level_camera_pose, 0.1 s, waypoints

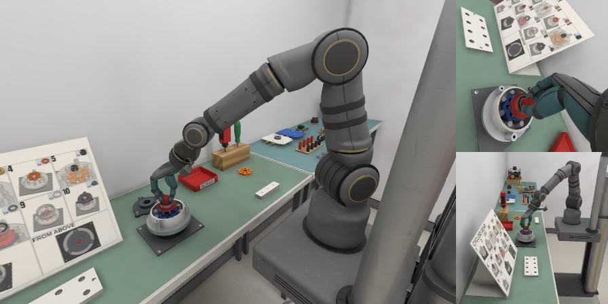R -175 344 491, 1 100 0, -98 1 20, 12, tips 13 27 104, 18 52 105, 3 51 105. Base. Camera 453, -1 39 92, 100 1 0
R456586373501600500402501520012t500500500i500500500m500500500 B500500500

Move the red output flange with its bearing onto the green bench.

R461579385500600500402500519000t502516494i500489497m500496499
